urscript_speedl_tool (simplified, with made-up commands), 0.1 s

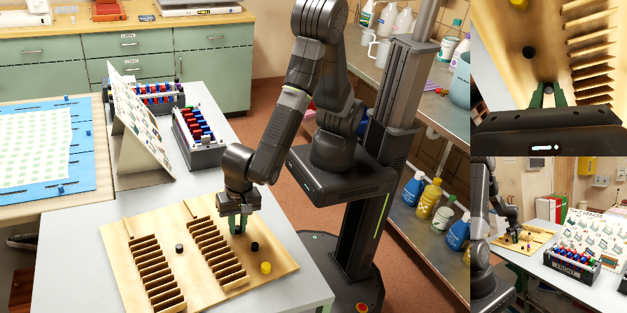R 26 768 768, 0 100 -1, -96 0 -29, 19. Base. Camera 1630, 2 57 82, 100 -3 0

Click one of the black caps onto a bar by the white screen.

speedl(in_tool([-0.019, 0.002, -0.050, 0.00, 0.00, 0.00]), a=5)
rq_move(254)
set_base([0.000, 0.000, 0.00])
